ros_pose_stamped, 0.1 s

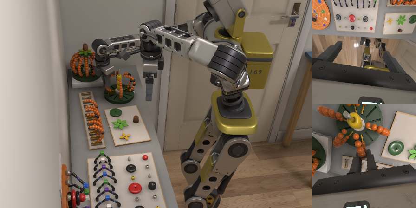R 522 -242 102, -11 -9 -99, -64 77 0, 14. L 336 224 408, 0 0 -100, 0 -100 0, 110. Base. Camera 373 1330 1160, -5 -80 -60, -100 2 5
right_pose: {position: {x: 0.5224, y: -0.2424, z: 0.1021}, orientation: {x: 0.341, y: -0.937, z: 0.024, w: 0.066}}
right_gripper: {position: 0.0142}
left_pose: {position: {x: 0.3360, y: 0.2244, z: 0.4078}, orientation: {x: -1.000, y: -0.001, z: 0.000, w: 0.000}}
left_gripper: {position: 0.1100}
base: {forward: 0.0000, left: 0.0000, turn_left: 0.000}

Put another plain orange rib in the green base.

right_pose: {position: {x: 0.5233, y: -0.2420, z: 0.1019}, orientation: {x: 0.343, y: -0.937, z: 0.024, w: 0.066}}
right_gripper: {position: 0.0003}
left_pose: {position: {x: 0.3360, y: 0.2245, z: 0.4078}, orientation: {x: -1.000, y: -0.001, z: 0.000, w: 0.000}}
